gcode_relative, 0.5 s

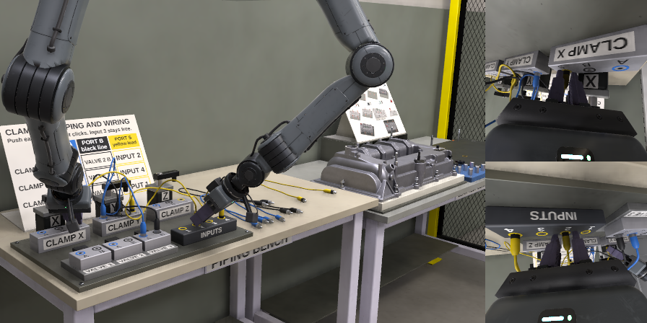R 218 -120 66, 67 24 -70, -35 94 -2, 25. L 397 135 74, 59 -40 -70, 56 83 1, 14. Base. Camera -860 770 537, 70 -68 -22, -69 -72 2

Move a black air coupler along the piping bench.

T1 G91 G1 X-5.4 Y-2.2 Z9.4 A0.0 B0.0 C0.0 S20.4
T2 G91 G1 X-5.7 Y3.8 Z9.8 A0.0 B0.0 C0.0 S20.9
